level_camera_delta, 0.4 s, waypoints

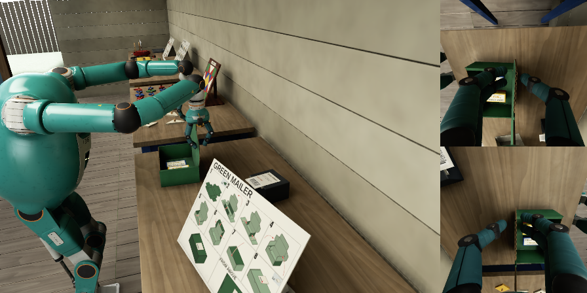R -98 516 1145, 1 100 1, -97 1 -24, 23, tips 0 -20 145, 12 19 147, -12 19 147. L -168 518 1466, -1 100 1, 98 1 18, 21, tips 0 20 145, 12 -19 146, -12 -19 146. Base. Camera 1500, -1 42 91, 100 3 0

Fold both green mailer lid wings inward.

R500502500500500500487t500505499i500495499m500496499 L500502500500500500490t500493499i500506499m500505499 B500500500
